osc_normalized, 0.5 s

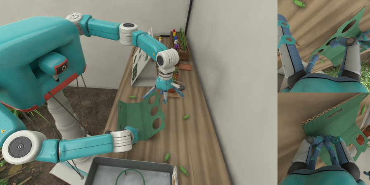R 516 -23 17, -14 63 -76, 57 68 46, 5, tips 0 -9 123, 9 0 123, 0 10 124, -9 0 123. L 604 149 145, 1 -1 -100, 46 -89 1, 45, tips 0 29 112, 96 0 109, 0 -29 111, -92 0 112. Camera 728 -400 656, -32 69 -65, 91 41 -1

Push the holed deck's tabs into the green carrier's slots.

[-0.001, 0.002, 0.001, 0.000, 0.000, 0.000, 0.76, 0.000, 0.000, 0.000, 0.000, 0.000, 0.000, 0.000, 0.000, 0.000, 0.000, 0.000, 0.000, 0.000, 0.001, -0.007, 0.000, 0.000, 0.000, -0.29, 0.000, 0.150, 0.075, -0.086, 0.000, 0.063, 0.000, -0.164, 0.080, 0.086, 0.000, 0.060]
